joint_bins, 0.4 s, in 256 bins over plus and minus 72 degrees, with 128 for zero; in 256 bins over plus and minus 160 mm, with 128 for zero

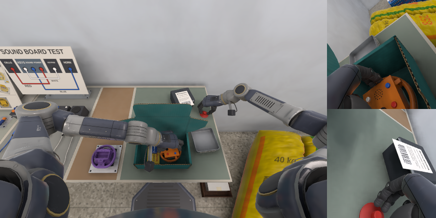R joints 57 76 -107 72 118 -49 -70, 521 -249 24, 3 -1 -100, 37 93 0, 23, tips 15 28 125, 24 66 125, 6 65 126, -10 40 66, -21 39 60. L joints 34 70 -115 119 47 -45 18, 290 -26 52, 4 1 -100, -17 99 0, 77, tips 14 -3 125, 24 -95 126, 6 -96 126, -10 -43 56, -22 -42 51. Torso joints 580. Base. Head 0 54. Camera 107 -1 631, 58 0 -81, 0 -100 0

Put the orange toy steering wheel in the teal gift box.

128 128 128 128 128 128 128 26 128 132 128 128 124 128 128 122 128 128 128 128 128 128 128 128 128 128 128 128 128 128 228 127 132 128 128 123 128 128 124 128 128 128 128 128 128 128 128 128 128 128 128 128
